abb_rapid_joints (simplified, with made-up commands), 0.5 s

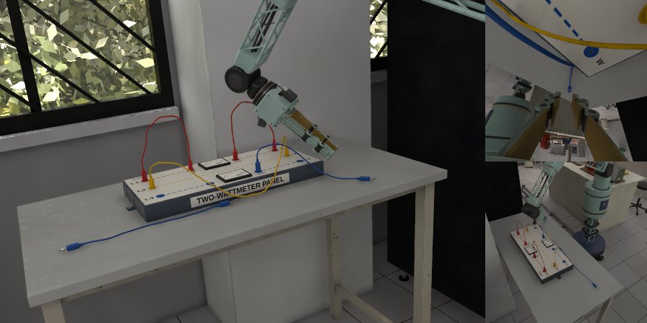R joints 76 64 75 -21 85 -15, 84 -736 104, -50 54 -67, -76 -65 5, 30. Torso joints 221. Camera 895 408 521, -40 -87 -30, -89 44 -9
MoveAbsJ [76.2,63.6,75.3,-21.2,85.0,-14.9], v10, fine, tool0;
g_MoveTo 29.7;
Set_torso [221.2];

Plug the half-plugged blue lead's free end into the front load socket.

MoveAbsJ [76.5,65.8,75.2,-23.3,85.1,-18.8], v60, fine, tool0;
